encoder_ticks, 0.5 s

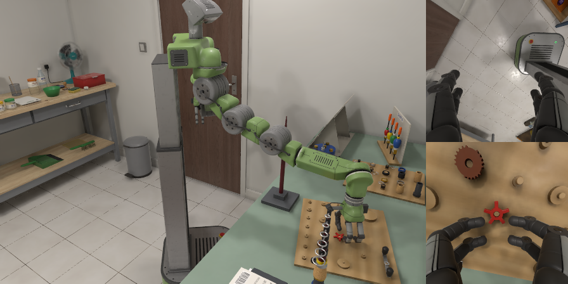R joints 40 51 10 25 32 -104 -93, 540 -579 26, 0 0 -100, 7 100 0, 36, tips 18 -26 130, 18 26 131, -18 26 131, -18 -26 131. L joints 99 -58 94 78 119 149 110, 37 471 124, 0 0 -100, 0 -100 0, 126, tips 18 74 147, 18 -74 147, -18 -74 147, -18 74 147. Torso joints 708. Base. Camera 17 -1448 820, 5 91 -41, 100 -7 -3
2500,2623,2166,2333,2417,867,991,36,18,-26,130,18,26,131,-18,26,131,-18,-26,131,3177,1382,3116,2930,3405,3740,3300,126,18,74,147,18,-74,147,-18,-74,147,-18,74,147,708,0,0,2048

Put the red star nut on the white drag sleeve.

2500,2630,2149,2330,2408,891,979,23,18,-20,130,18,18,131,-18,18,131,-18,-18,131,3177,1382,3116,2931,3405,3740,3300,126,18,74,147,18,-74,147,-18,-74,147,-18,74,147,708,0,0,2048
